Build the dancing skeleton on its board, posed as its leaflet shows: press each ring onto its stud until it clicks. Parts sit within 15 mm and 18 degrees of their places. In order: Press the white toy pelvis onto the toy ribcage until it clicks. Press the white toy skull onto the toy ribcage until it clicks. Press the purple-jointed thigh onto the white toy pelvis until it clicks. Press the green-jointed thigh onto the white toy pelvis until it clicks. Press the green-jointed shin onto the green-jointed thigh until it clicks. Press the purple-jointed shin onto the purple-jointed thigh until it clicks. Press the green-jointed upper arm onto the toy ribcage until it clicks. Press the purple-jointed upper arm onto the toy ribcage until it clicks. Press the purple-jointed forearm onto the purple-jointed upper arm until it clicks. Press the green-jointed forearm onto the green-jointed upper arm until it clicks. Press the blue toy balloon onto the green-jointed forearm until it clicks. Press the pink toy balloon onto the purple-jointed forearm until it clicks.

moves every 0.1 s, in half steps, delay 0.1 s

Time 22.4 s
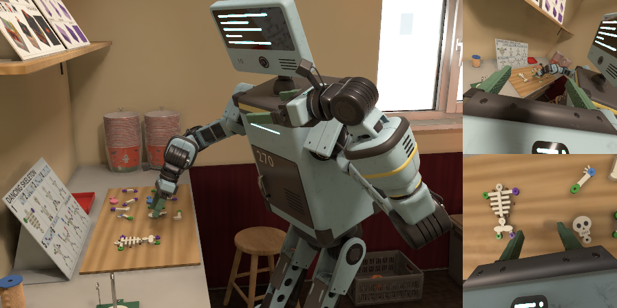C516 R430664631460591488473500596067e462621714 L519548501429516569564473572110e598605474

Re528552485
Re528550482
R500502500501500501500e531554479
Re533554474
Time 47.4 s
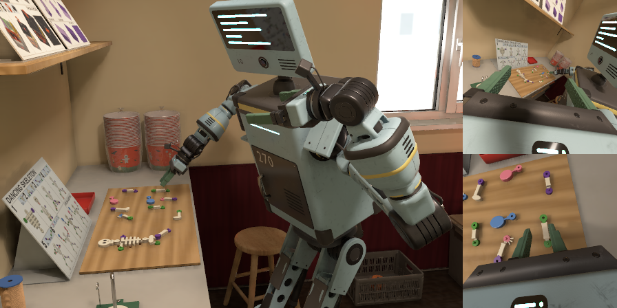C516 R422670724435574486479500598035e514577747 L519548501429516569564473572110e598605474

hold
R500500500
R497502500
R483510498
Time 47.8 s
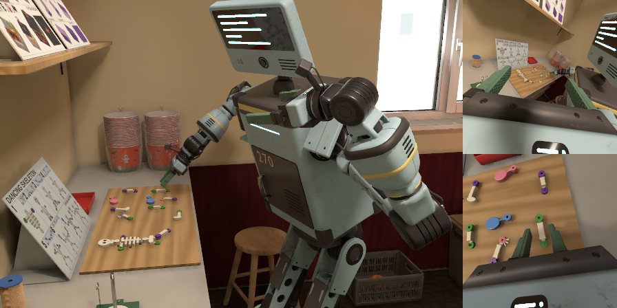C516 R422671725434574487481500598035e514578747 L519548501429516569564473572110e598605474

R470520494
R474526495
R489526497
R497518500
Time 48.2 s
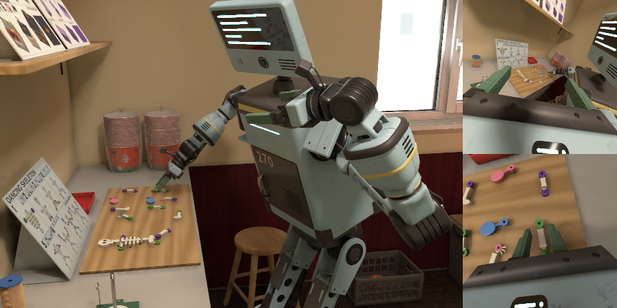C516 R417675724434574487481500598035e509582747 L519548501429516569564473572110e598605474

R501510501
R503506500
R500502500
hold
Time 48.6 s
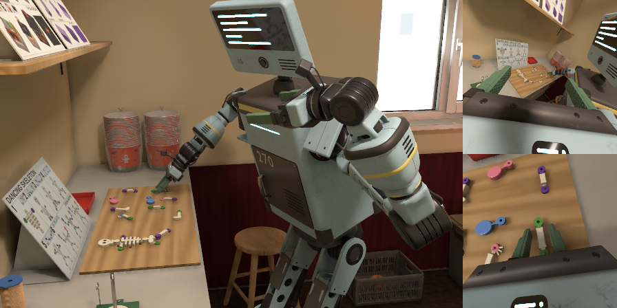C516 R417677724434574487481500598035e509585747 L519548501429516569564473572110e598605474

R500500500499500499465
hold
hold
hold
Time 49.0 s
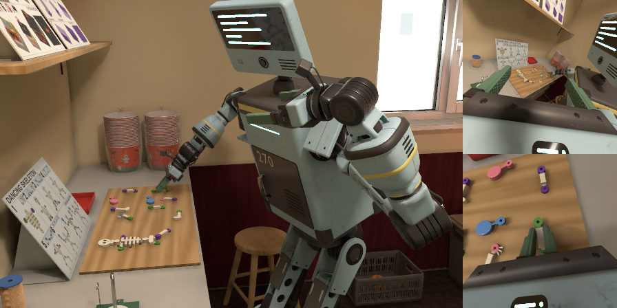C516 R417677724435575487481501598015e508584747 L519548501429516569564473572110e598605474

hold
hold
R500480500
R497462497
R494466483501504499500
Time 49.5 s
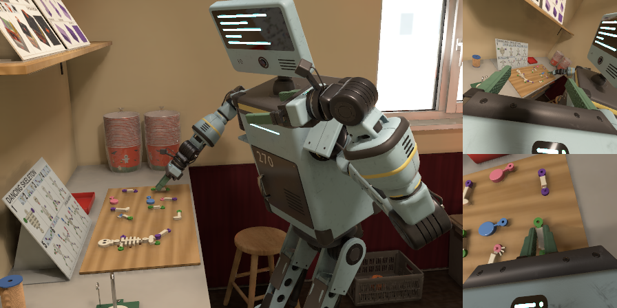C516 R417674724435575487481501598015e509583747 L519548501429516569564473572110e598605474

R488480466500508500500
R479488450500510500500
R474492437500510500500
R472492424500512500500
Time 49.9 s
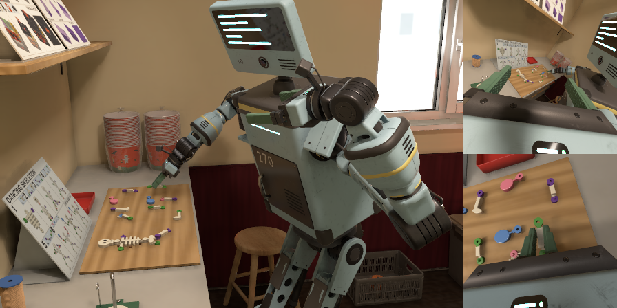C516 R414670716434575491487500599015e508583747 L519548501429516569564473572110e598605474

R472492419500512500500
R475492419500512500500
R478494421500510500500
R481494421500510500500e419496475
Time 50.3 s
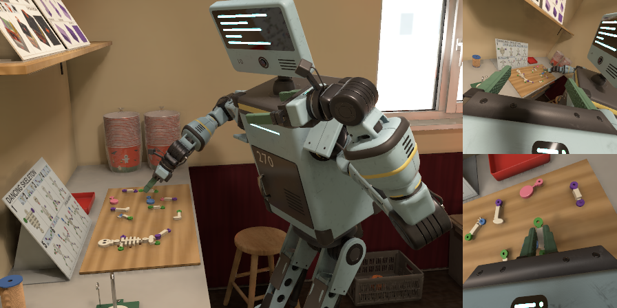C516 R408668698434575497496500600015e499590745 L519548501429516569564473572110e598605474

R485496420500512500500e410486470
R491498420500512500500e410488461
R495498418500510500500e415496456
R502496419500510500500e419500451
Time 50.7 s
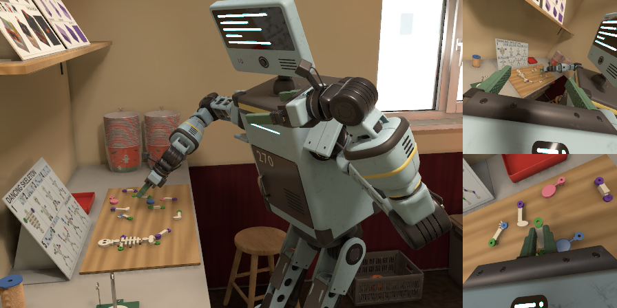C516 R405668681433575503504500600015e480589738 L519548501429516569564473572110e598605474

R508500419501512499500e424506447
R513500419501512499500e425510440
R519502419499512499500e429510435
R523500420500512500500
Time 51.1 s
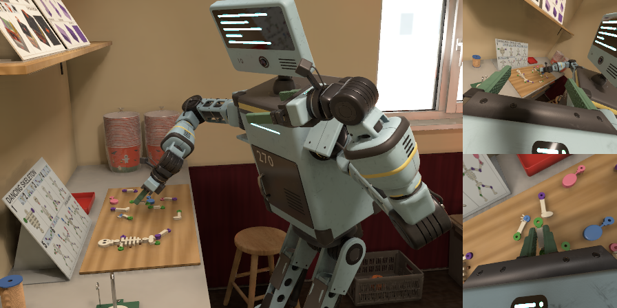C516 R408667663434575509513500599015e463590726 L519548501429516569564473572110e598605474

R530502419500510500500
R536502418500510500500
R540504420500512500500e442516410
R547506421501512499500e446512400
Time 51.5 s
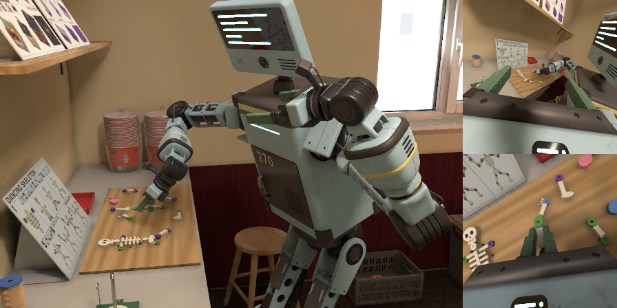C516 R415668646435575514521500598015e449593710 L519548501429516569564473572110e598605474

R552504419501512499500e453516395
R557504419500512500500e463524394
R560506419500512500500e473532392
R563508419500510500500e484536392
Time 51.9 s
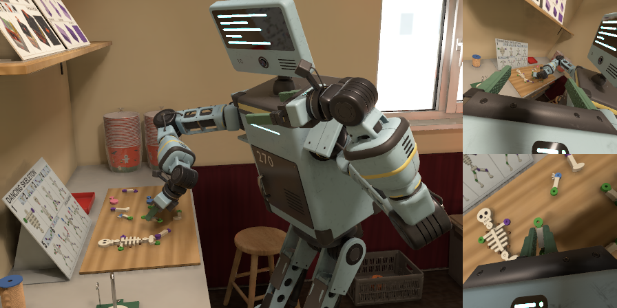C516 R427669628437575520530500595015e439597688 L519548501429516569564473572110e598605474

R566510419499510499500e490526386
R564508423499512499500e497516384
R559510432501512499500e504510391
R551512443500510500500e509506406
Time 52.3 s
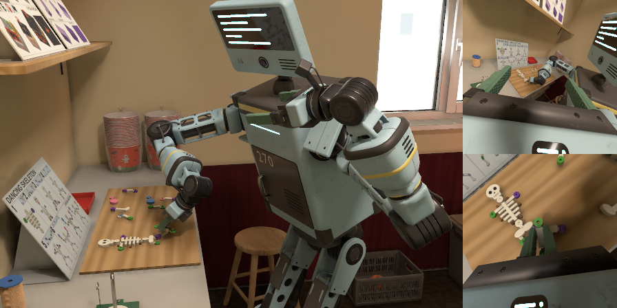C516 R441670611439575525538500592015e436603663 L519548501429516569564473572110e598605474

R538514459500508500500e511510433
R521508478
hold
R500502500
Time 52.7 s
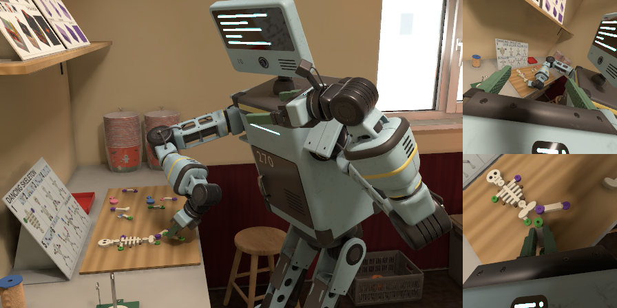C516 R448672604440575528543500590015e438605647 L519548501429516569564473572110e598605474

hold
hold
hold
R481500488
R465502476
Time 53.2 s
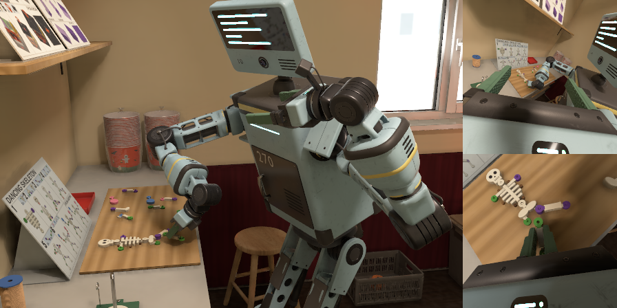C516 R448673604440575528542500591015e438605647 L519548501429516569564473572110e598605474

R468506475
R480508484497500500500
R490510493
R497510500
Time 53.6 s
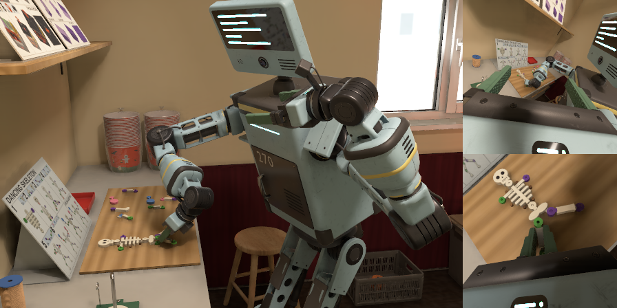C516 R441674599440575528543500590015e438604646 L519548501429516569564473572110e598605474

R501512501
R500512500
R500512500
R499512499
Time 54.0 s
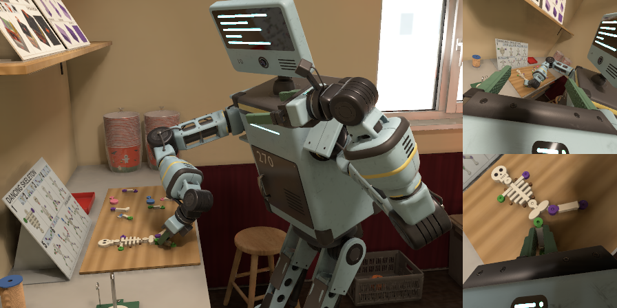C516 R441676599440575528543500590015e439606646 L519548501429516569564473572110e598605474

R500510500
R499508501500500497509
R500506500499500499500
R500502500500500500500
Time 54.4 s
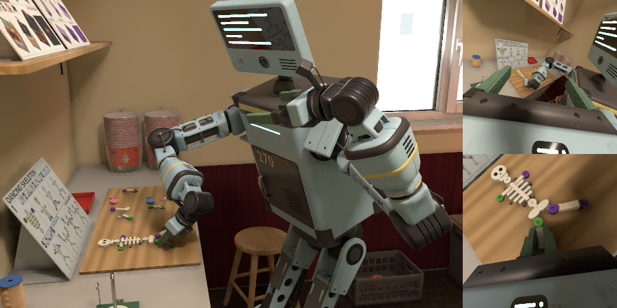C516 R441677599440574528543500590015e439606646 L519548501429516569564473572110e598605474

R500498500
R500496500
hold
hold
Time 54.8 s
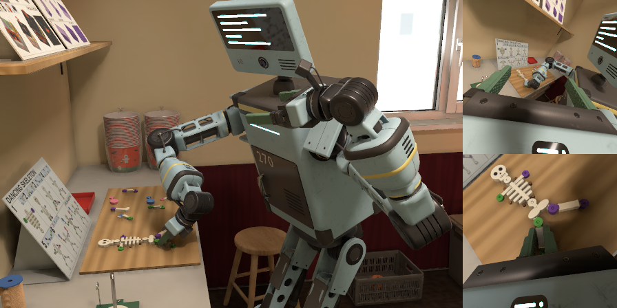C516 R441677599440575528543500590015e439606646 L519548501429516569564473572110e598605474

hold
R500502500
R500502500500500500515
R500502500500500500512
hold
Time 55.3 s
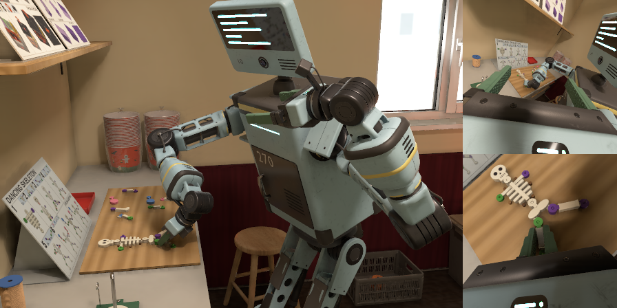C516 R441677599440575528543500590018e439606646 L519548501429516569564473572110e598605474

hold
R500498500
R500480500
R497462500
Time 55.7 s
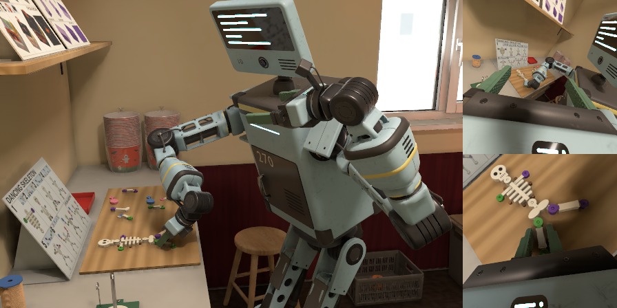C516 R441677599440575529543500590027e439606646 L519548501429516569564473572110e598605474

R486462500499506499505e492472509
R472472504497514494503e492474514
R455478504496518493500
R446484507496520493500
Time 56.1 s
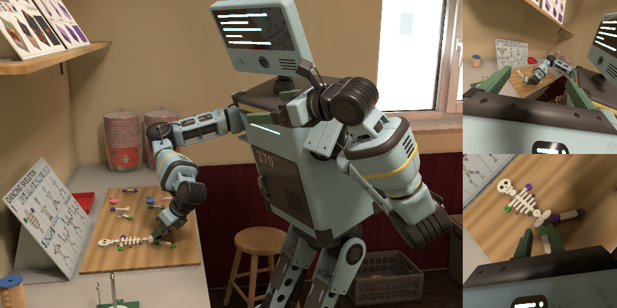C516 R437669599444577531549501587030e437601648 L519548501429516569564473572110e598605474

R441486510496522493500
R439488512494522492500
R444488513494520492506
R451490517493520493500
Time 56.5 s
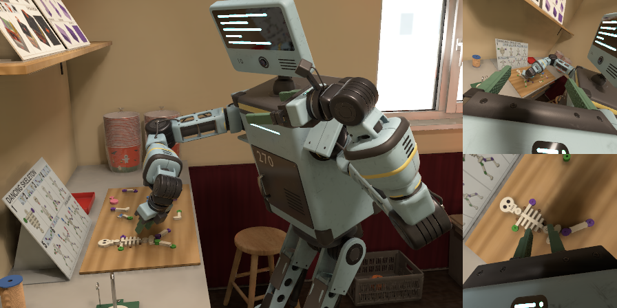C516 R424666601454581537562500578031e436598653 L519548501429516569564473572110e598605474

R458492521493522493497
R465494525493522493500
R475496529494520495500
R484498534494520495500
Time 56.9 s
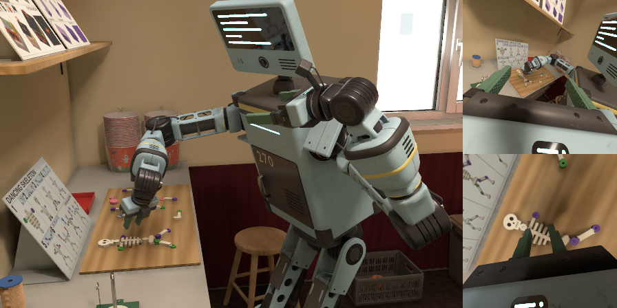C516 R415664606465585539574500567033e435597659 L519548501429516569564473572110e598605474

R494498541493522493500
R504498545491522495500
R516500550493520496500
R524502553493520496500
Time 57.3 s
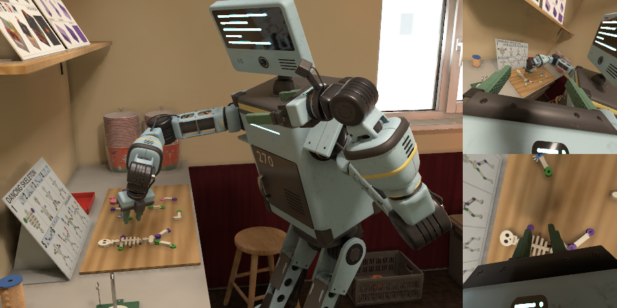C516 R415664615475589539584500554033e435597668 L519548501429516569564473572110e598605474

R533504559491522495500e507496565
R544506564491522495500e512496569
R553506569493522496500e518500577
R560508570491522495500e525502581
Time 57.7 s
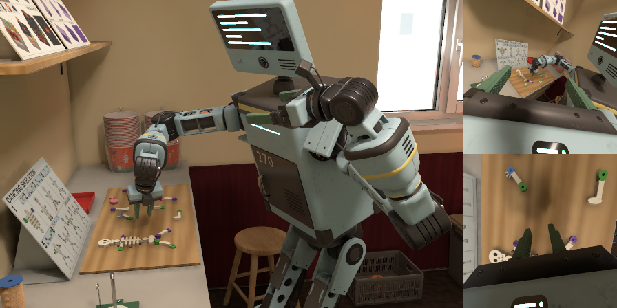C516 R423665629484592537592500540033e437597682 L519548501429516569564473572110e598605474

R567510575491520495500e531500584
R567510575491520497500
R557510562494518497500
R542506543494512497500
